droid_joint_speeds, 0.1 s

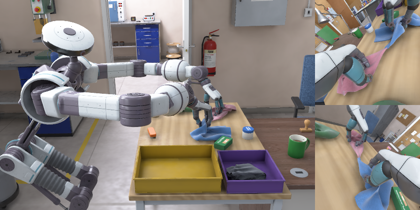R joints 133 34 -104 102 59 -49 54, 818 21 37, 9 4 -100, 87 48 9, 3, tips 23 48 153, 30 76 153, 5 66 156. L joints 114 47 -77 80 91 -56 -17, 904 235 21, 3 -1 -100, -70 72 -2, 27, tips 23 -35 152, 30 -84 154, 6 -82 152. Torso joints 281. Base. Camera 621 -1490 757, -3 93 -37, 100 2 -3

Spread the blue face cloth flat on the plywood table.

[0.04, 0.04, -0.08, 0.05, -0.01, 0.04, 0.04, 1.00, 0.000, 0.000, 0.000, 0.000, 0.000, 0.000, 0.000, 0.000, 0.000, -0.02, 0.00, -0.01, -0.01, 0.00, 0.02, -0.01, 0.74, 0.000, 0.000, 0.000, 0.000, 0.000, 0.000, 0.000, 0.000, 0.000, 0.013, 0.000, 0.000, 0.00]
